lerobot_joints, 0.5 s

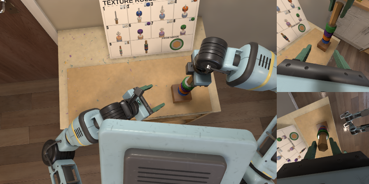R joints 165 48 -109 103 -61 98 161, 474 -258 278, 0 -1 -100, -95 32 0, 42. L joints 100 14 -54 113 -112 71 9, 465 -111 218, 18 -80 -57, -98 -22 -1, 75. Torso joints 305. Base. Camera 312 7 1030, 23 -7 -97, -33 -95 0
{"right_j1.pos": 165.3, "right_j2.pos": 48.1, "right_j3.pos": -108.6, "right_j4.pos": 103.2, "right_j5.pos": -60.9, "right_j6.pos": 97.7, "right_j7.pos": 161.3, "right_grip.pos": 38, "left_j1.pos": 100.1, "left_j2.pos": 13.9, "left_j3.pos": -53.8, "left_j4.pos": 113.4, "left_j5.pos": -111.7, "left_j6.pos": 70.9, "left_j7.pos": 8.8, "left_grip.pos": 68, "t1.pos": 304.9, "forward.pos": 0.0, "left.pos": 0.0, "turn_left.pos": 0.0}

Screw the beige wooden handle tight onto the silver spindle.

{"right_j1.pos": 159.0, "right_j2.pos": 49.1, "right_j3.pos": -100.2, "right_j4.pos": 103.3, "right_j5.pos": -63.8, "right_j6.pos": 101.7, "right_j7.pos": 123.0, "right_grip.pos": 38, "left_j1.pos": 100.1, "left_j2.pos": 13.9, "left_j3.pos": -53.8, "left_j4.pos": 113.4, "left_j5.pos": -111.7, "left_j6.pos": 70.9, "left_j7.pos": 8.9, "left_grip.pos": 68, "t1.pos": 304.8, "forward.pos": 0.0, "left.pos": 0.1, "turn_left.pos": 0.0}
